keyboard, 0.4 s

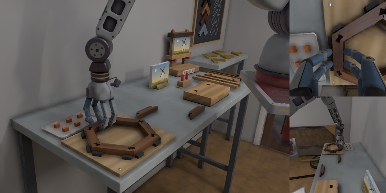R -131 394 796, 0 100 0, 80 0 -60, 28, tips 18 -21 146, 18 23 146, -18 22 147, -18 -22 146. Base. Camera 1252, 2 35 94, 100 -5 0

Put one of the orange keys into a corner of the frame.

> a7 r17 x7 thumb 0 4 0 index 0 -5 0 middle 0 -6 0 ring 0 5 0
